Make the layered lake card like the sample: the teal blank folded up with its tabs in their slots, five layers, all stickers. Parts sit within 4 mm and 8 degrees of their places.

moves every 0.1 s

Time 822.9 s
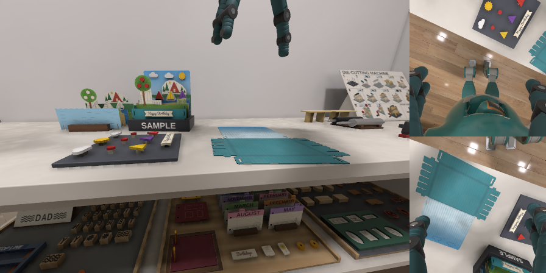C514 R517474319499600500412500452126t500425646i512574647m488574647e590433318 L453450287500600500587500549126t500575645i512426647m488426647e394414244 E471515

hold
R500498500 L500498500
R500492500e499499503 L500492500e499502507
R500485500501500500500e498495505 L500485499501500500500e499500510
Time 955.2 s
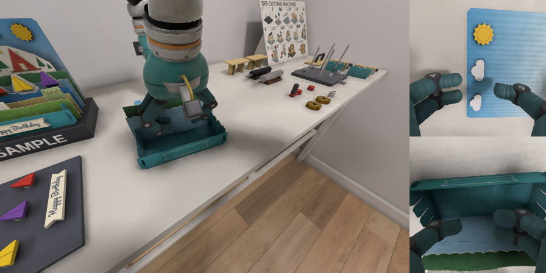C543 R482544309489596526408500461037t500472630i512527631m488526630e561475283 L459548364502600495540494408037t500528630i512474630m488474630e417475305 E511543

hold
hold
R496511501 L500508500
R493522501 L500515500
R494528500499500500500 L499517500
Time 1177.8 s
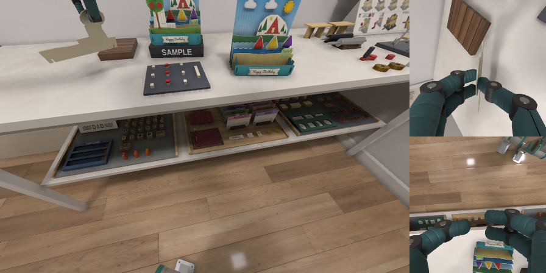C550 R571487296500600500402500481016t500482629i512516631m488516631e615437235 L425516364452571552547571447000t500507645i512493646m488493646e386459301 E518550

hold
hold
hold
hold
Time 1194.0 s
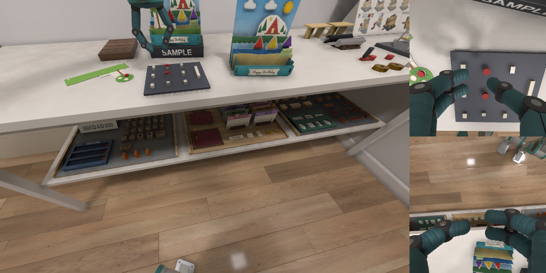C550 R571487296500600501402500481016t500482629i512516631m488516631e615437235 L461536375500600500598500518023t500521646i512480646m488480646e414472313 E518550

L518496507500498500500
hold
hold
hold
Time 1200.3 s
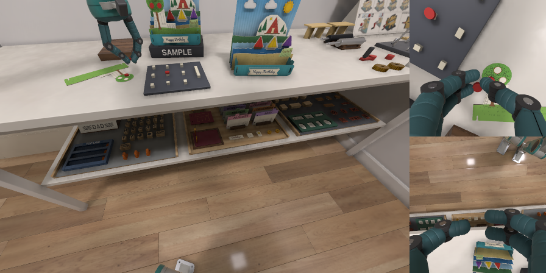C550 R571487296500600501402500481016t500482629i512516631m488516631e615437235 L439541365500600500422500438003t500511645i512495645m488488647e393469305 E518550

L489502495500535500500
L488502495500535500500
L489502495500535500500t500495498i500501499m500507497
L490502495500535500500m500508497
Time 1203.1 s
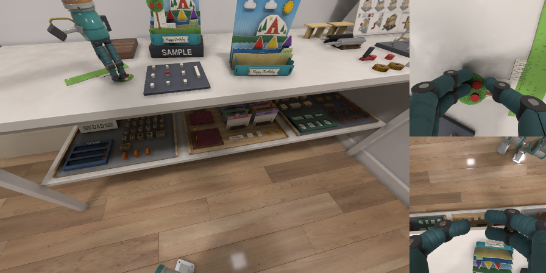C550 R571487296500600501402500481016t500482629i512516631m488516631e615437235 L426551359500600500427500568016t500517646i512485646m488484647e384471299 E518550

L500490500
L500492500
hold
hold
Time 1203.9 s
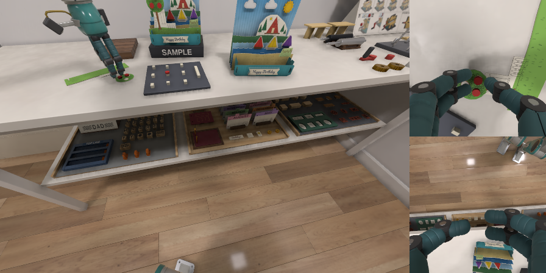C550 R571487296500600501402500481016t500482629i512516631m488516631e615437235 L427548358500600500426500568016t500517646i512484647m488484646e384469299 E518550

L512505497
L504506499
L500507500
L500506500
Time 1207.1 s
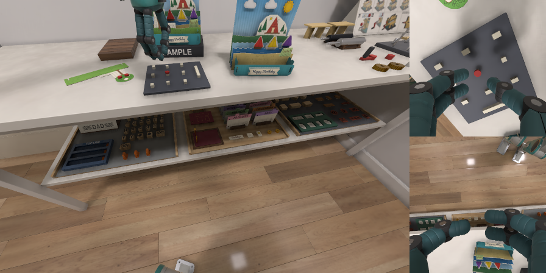C550 R571487296500600501402500481016t500482629i512516631m488516631e615437235 L464537362500600500532500595024t500521646i512480647m488480646e408469312 E518550

L501524500500499500500
L500524500
L500519500
L500513500
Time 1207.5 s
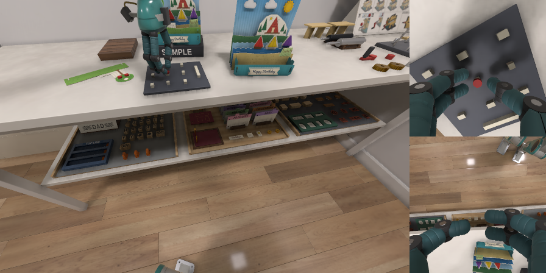C550 R571487296500600501402500481016t500482629i512516631m488516631e615437235 L465547361500600500532500595024t500521646i512480647m488480646e409474312 E518550

L500506500
hold
hold
Lt500495500i500504500m500504500
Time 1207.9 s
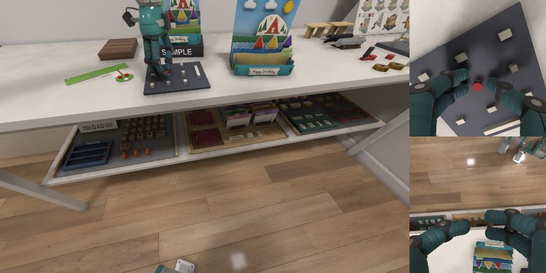C550 R571487296500600501402500481016t500482629i512516631m488516631e615437235 L465548361500600500532500595024t500521646i512480647m488480646e409475312 E518550

Lt500494500i500505500
Lt500494500i500505500m500504500
Lt500494500i500505500m500504500
Lt500494500i500505500m500504500
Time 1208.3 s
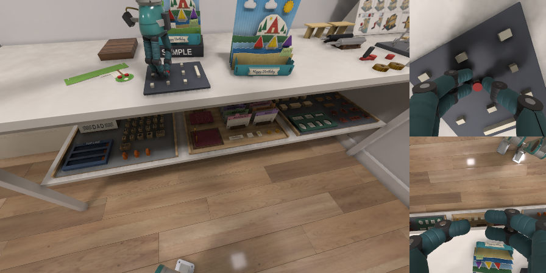C550 R571487296500600501402500481016t500482629i512516631m488516631e615437235 L465548361500600500532500595011t500514646i512486647m488485646e409475312 E518550

Lt500494500i500505500m500504500
Lt500500499i500505500m500505500
Li500505500m500499500
Li500505500m500499500
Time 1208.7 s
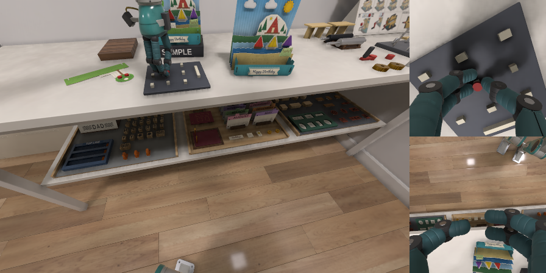C550 R571487296500600501402500481016t500482629i512516631m488516631e615437235 L464548361500600500532500595007t500514646i512492647m488487647e409475312 E518550

Lt500497499i500501499m500502499
Lt500493498i500502498m500505498
Lt500495499i500500499m500504499
hold
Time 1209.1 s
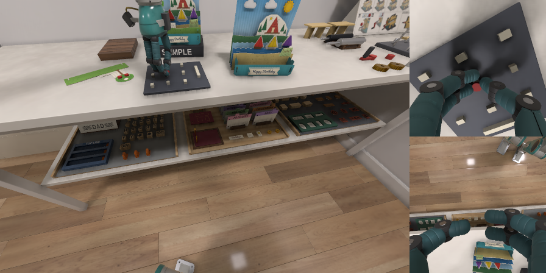C550 R571487296500600501402500481016t500482629i512516631m488516631e615437235 L464548361500600500532500595004t500511645i512494645m488487647e409475312 E518550

Lm500504499
hold
L500498500
L500494500
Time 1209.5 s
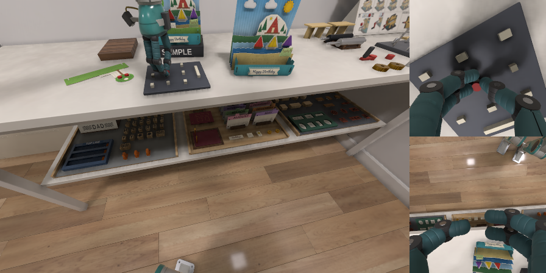C550 R571487296500600501402500481016t500482629i512516631m488516631e615437235 L465548361500600500532500595004t500511645i512494645m488487647e409475312 E518550

L500488500
L500483500
L499478500
L500477500
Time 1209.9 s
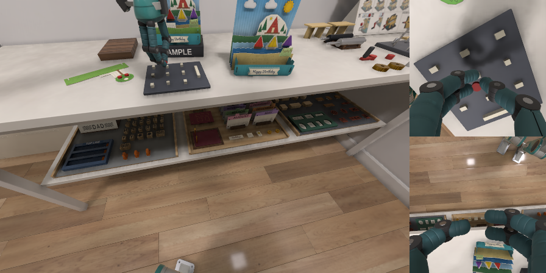C550 R571487296500600501402500481016t500482629i512516631m488516631e615437235 L464540361500600500532500595004t500511645i512494645m488487647e408471312 E518550

L500485500
hold
hold
hold
L494501499500488500500
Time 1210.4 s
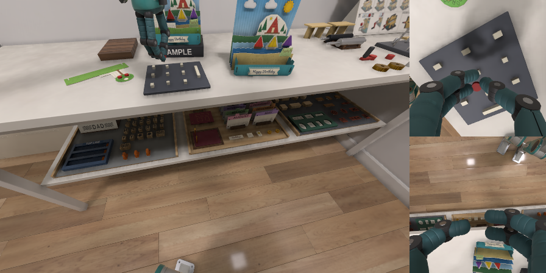C550 R571487296500600501402500481016t500482629i512516631m488516631e615437235 L464537361500600500532500595004t500511645i512494645m488487647e408470312 E518550

L488502499500476500500e491497497
L485503498500470500500
L484503498500468499500
L483504498499467499500
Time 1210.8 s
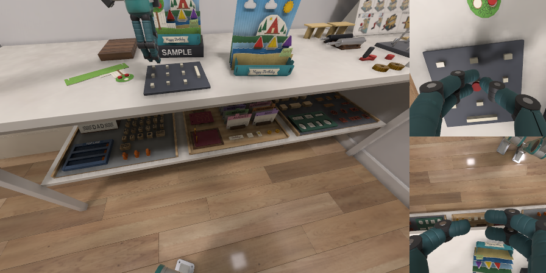C550 R571487296500600501402500481016t500482629i512516631m488516631e615437235 L458539361500600500490500600004t500511645i512494645m488487647e403469310 E518550

L483503498499466500500
L483502498500466501500
L483503498500466500500
L483503497500466500500e488497494
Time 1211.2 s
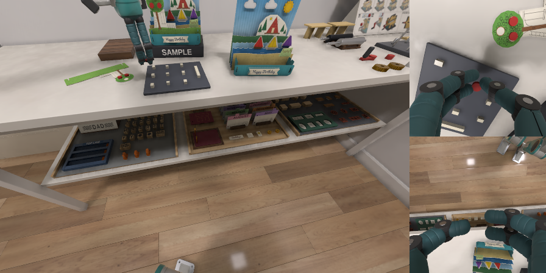C550 R571487296500600501402500481016t500482629i512516631m488516631e615437235 L451540360500600500443500582004t500511645i512494645m488487647e397470307 E518550

L483503497500465500500e488496494
L483503498500466500500
L483504498499466500500
L484502498500466500500
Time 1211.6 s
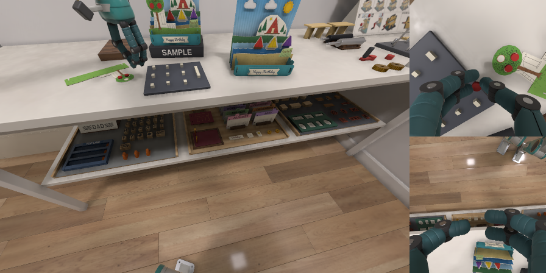C550 R571487296500600501402500481016t500482629i512516631m488516631e615437235 L443541359500600500409500542004t500511645i512494645m488487647e392469305 E518550

L483503497500466500500
L483503498500466500500
L484503498500467500500
L486503498500471500500
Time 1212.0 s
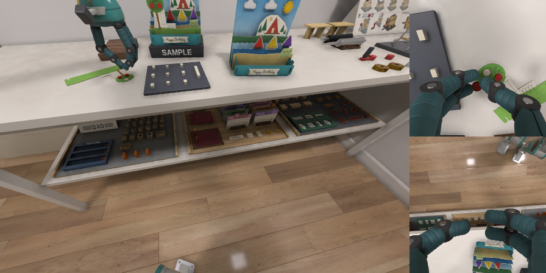C550 R571487296500600501402500481016t500482629i512516631m488516631e615437235 L436543358500600500400500492004t500511645i512494645m488487647e387469302 E518550

L488502498500477500500
L493501499500486500500e496496498
hold
hold
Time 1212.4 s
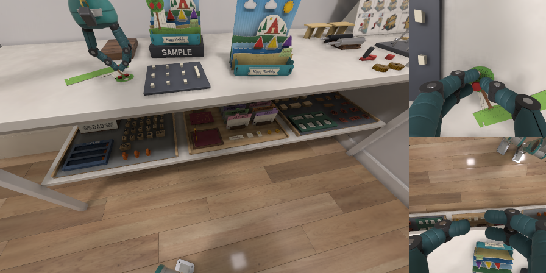C550 R571487296500600501402500481016t500482629i512516631m488516631e615437235 L433543357500600500405500470004t500511645i512494645m488487647e385468300 E518550

hold
L501509500
L501518500499500499500
L501519500
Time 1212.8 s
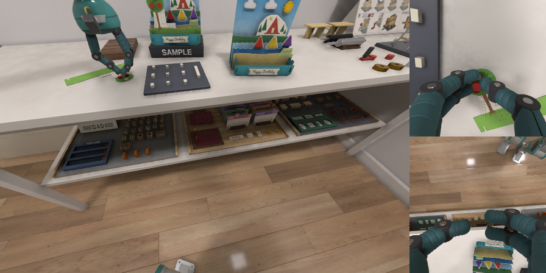C550 R571487296500600501402500481016t500482629i512516631m488516631e615437235 L433547357500600500405500470004t500511645i512494645m488487647e386470301 E518550

L501512500t500498499m500504499
L500506500t500499500m500501500
L500502500t500501500i500499500m500499500
Lt500502500i500497500m500498500
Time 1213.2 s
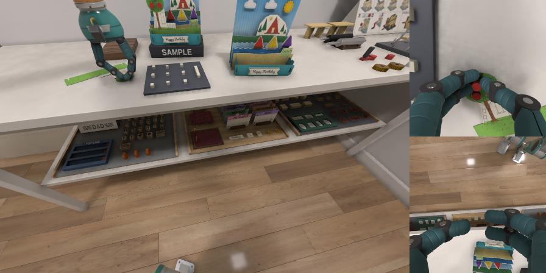C550 R571487296500600501402500481016t500482629i512516631m488516631e615437235 L433550357501600499405500470005t500512646i512494645m488486647e387472301 E518550

Lt500504500i500496500m500497500
Lt500505500i500495500m500496500
Lt500505500i500493501
Lt500503500i500494501m500499500
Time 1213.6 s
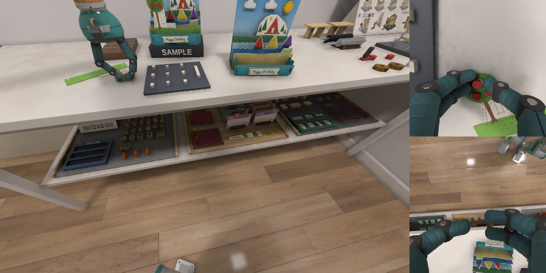C550 R571487296500600501402500481016t500482629i512516631m488516631e615437235 L433551357501600499405500470014t500517646i512488646m488482647e387472301 E518550

Li500495501
hold
L500499500m500501499
L500494500
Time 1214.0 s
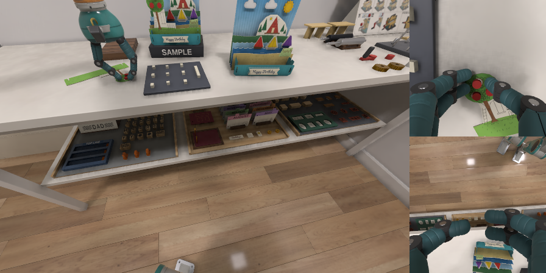C550 R571487296500600501402500481016t500482629i512516631m488516631e615437235 L433550357500600499405500470018t500518646i512484646m488483647e387472301 E518550

L500490500
L500492500
hold
hold
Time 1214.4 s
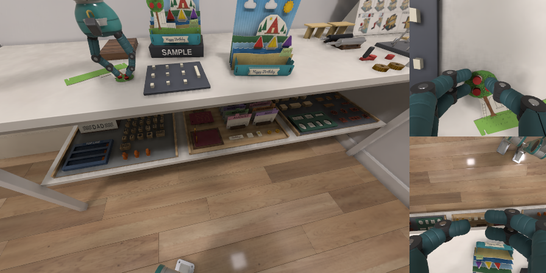C550 R571487296500600501402500481016t500482629i512516631m488516631e615437235 L433547357501600499404500470017t500518646i512484647m488483646e386470301 E518550

hold
L508502506
L514504511
L511505508
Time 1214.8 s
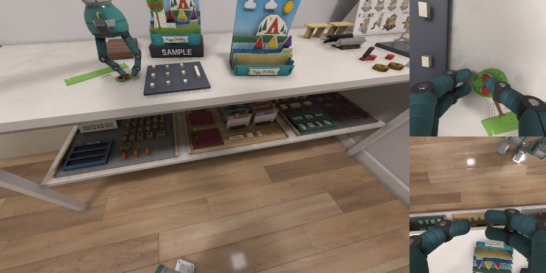C550 R571487296500600501402500481016t500482629i512516631m488516631e615437235 L437549360501600499405500470018t500518646i512484647m488483646e389472303 E518550

L504506503
L500506500
L499505500
L499505500
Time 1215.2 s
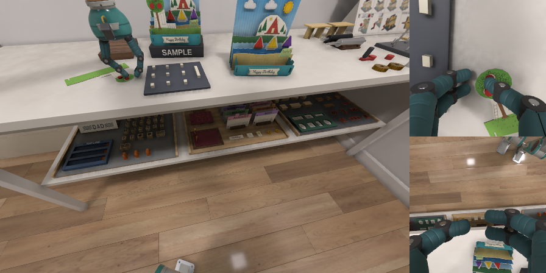C550 R571487296500600501402500481016t500482629i512516631m488516631e615437235 L437550360500600499405500470017t500517645i512484647m488483646e391473304 E518550

L500504500
L500500500
L500495500t500502501
L500488500
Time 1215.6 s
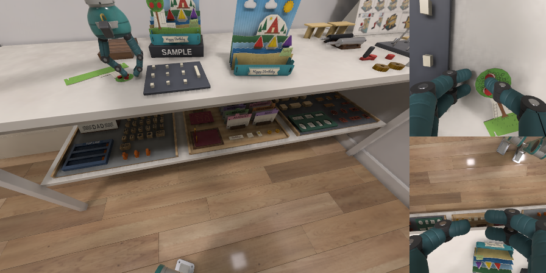C550 R571487296500600500402500481016t500482629i512516631m488516631e615437235 L437548360500600499404500470018t500518646i512484647m488483646e391473303 E518550

L500482500
L500487499
Lt500499500
hold
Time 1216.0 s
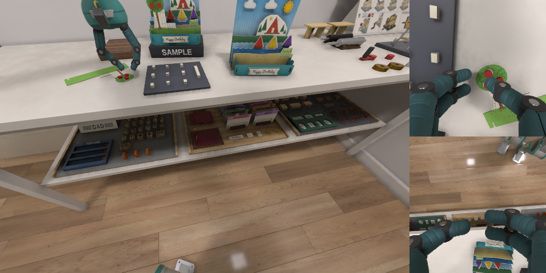C550 R571487296500600501402500481016t500482629i512516631m488516631e615437235 L437544360501600499404500470018t500518646i512484647m488483646e390470303 E518550

hold
Lt500501500i500499500
Lt500509503i500491503m500492503
Lt500527505i500473505m500473505
Lt500544503i500457503m500455503
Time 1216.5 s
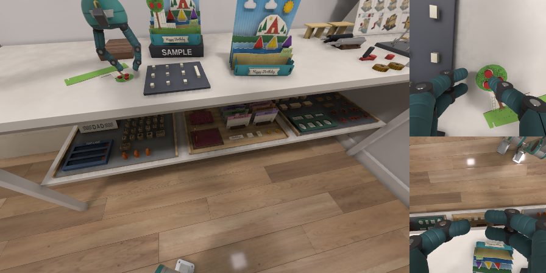C550 R571487296500600501402500481016t500482629i512516631m488516631e615437235 L437544360501600499405500470037t500528649i512474650m488474649e390470303 E518550

Lt500547497i500457498m500453498
Lt500533495i500467495m500467495
Lt500517495
hold
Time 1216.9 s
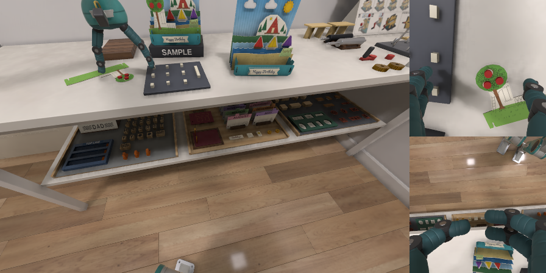C550 R571487296500600501402500481016t500482629i512516631m488516631e615437235 L437544360501600499405500470126t500574647i512429648m488428648e390470303 E518550

Li500497499
L499500501500499500500t500496499i500503499m500503499
L492496504500494500500t500488500i500511500m500511500
L484493507501488500500t500488500i500511500m500511500
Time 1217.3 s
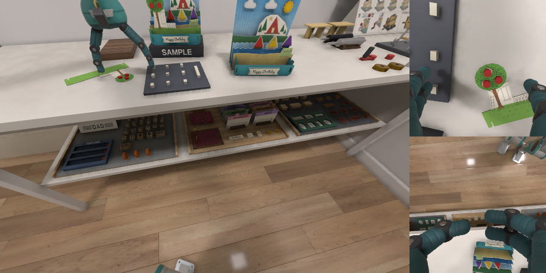C550 R571487296500600501402500481016t500482629i512516631m488516631e615437235 L436544361500600499406500467121t500570646i512432647m488432647e389470303 E518550

L478496510501481500500t500489500i500511500m500511500
L475500512500477500500t500493499i500510499m500510499
L477502511500478500500t500494499i500510499m500510499e498497499
L482502508500483500500t500495500i500511500m500511500
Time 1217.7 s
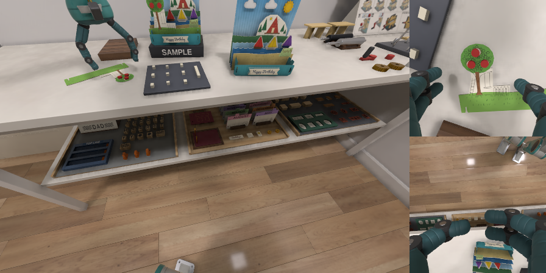C550 R571487296500600501402500481016t500482629i512516631m488516631e615437235 L426543365500600500420500440095t500558645i512446647m488446647e387469302 E518550

L490501505500490501500t500494500i500512497m500512497
Lt500493500i500512493m500513493
Lt500491500i500513488m500513488
Lt500491498i500511487m500511487
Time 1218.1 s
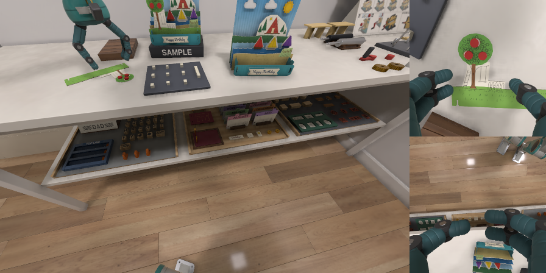C550 R571487296500600501402500481016t500482629i512516631m488516631e615437235 L424543367500600500426500433071t500550645i512462640m488462640e388469302 E518550

Lt500491495i500504493m500504493
Lt500491491i500502495m500502495
Lt500490488
Lt500496494
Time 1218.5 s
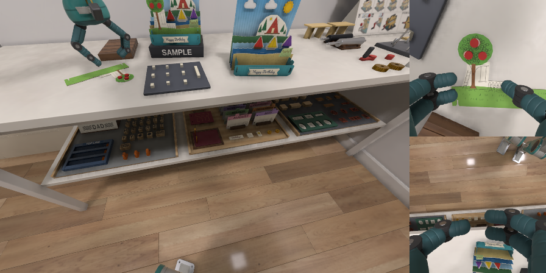C550 R571487296500600501402500481016t500482629i512516631m488516631e615437235 L424543367500600500426500433052t500537637i512468631m488468631e388469302 E518550

Lt500498495
Lt500498496
L500501500t500497499i500501500m500501500
L500509500t500501501i500500501m500500501
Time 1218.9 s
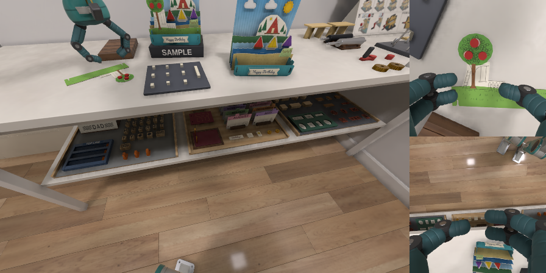C550 R571487296500600501402500481016t500482629i512516631m488516631e615437235 L424544367500600500426500433049t500534631i512468630m488468630e388469302 E518550

L500519500500500499500t500499500
L500524500t500499498
L500523500
L500519500
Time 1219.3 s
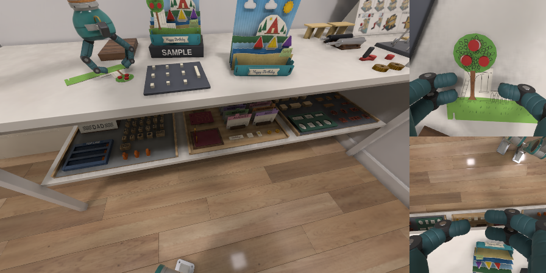C550 R571487296500600501402500481016t500482629i512516631m488516631e615437235 L423553366500600500426500433048t500533630i512468631m488468631e389474302 E518550

L500513500500501500500i500500499
L500506500
L500503500
hold
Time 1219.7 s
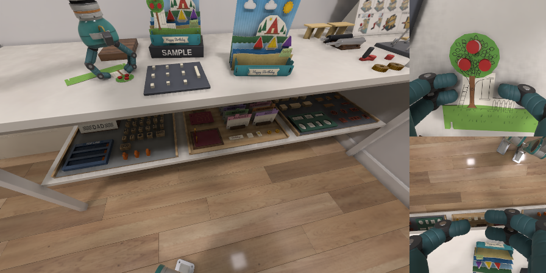C550 R571487296500600501402500481016t500482629i512516631m488516631e615437235 L424556367500600500425501434048t500533629i512468630m488468631e390476302 E518550

Lt500498500i500503500m500504500
Lt500496500i500505500m500505500
hold
Lt500494500i500505500m500505500
Lt500495500i500505500m500505500
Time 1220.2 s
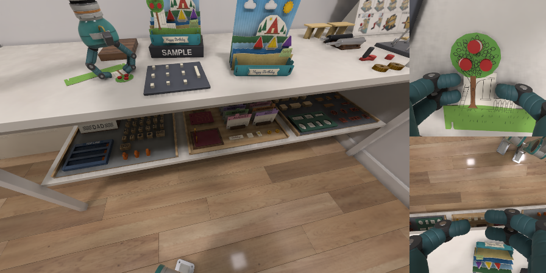C550 R571487296500600501402500481016t500482629i512516631m488516631e615437235 L424556367500600500425501434039t500529629i512473630m488473630e390476302 E518550

L500502499i500505500m500505500
Lt500501500i500505500m500500501
Li500500501m500501500
Lt500498499i500501499m500502499
